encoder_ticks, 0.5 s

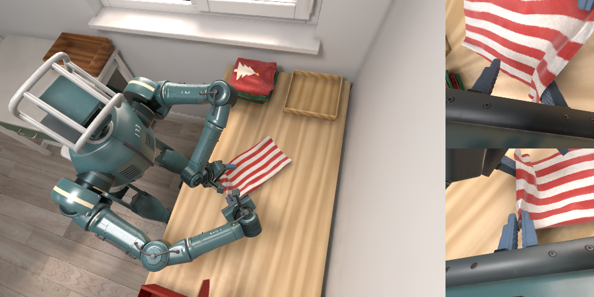R joints 80 9 -85 54 -57 97 -100, 453 23 63, -60 37 -71, 53 85 -1, 8. L joints 106 12 -118 115 -100 97 69, 397 121 52, 33 53 -78, -42 -66 -62, 60. Torso joints 289. Base. Camera 661 -157 1045, -30 33 -89, 90 42 -14
2954,2145,1083,2668,1403,3147,906,8,3251,2182,702,3361,907,3153,2834,60,289,0,0,2048

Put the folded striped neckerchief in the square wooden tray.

2954,2145,1083,2667,1403,3147,905,6,3247,2173,704,3359,910,3155,2841,42,289,0,0,2048
